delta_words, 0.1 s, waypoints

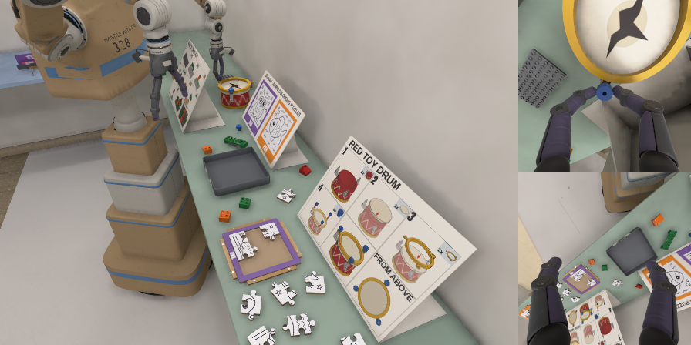R -255 426 846, 0 100 0, 36 0 93, 126, tips 0 -74 146, 0 74 147. L -207 648 1569, 0 100 0, -26 0 -97, 22, tips 0 20 146, 0 -19 147. Base. Camera 765, -1 63 78, 100 2 0

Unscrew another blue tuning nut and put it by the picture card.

R right 0 ccw 1t500500500i500500500 L right 1 ccw 30 close 17t500489495i500517493
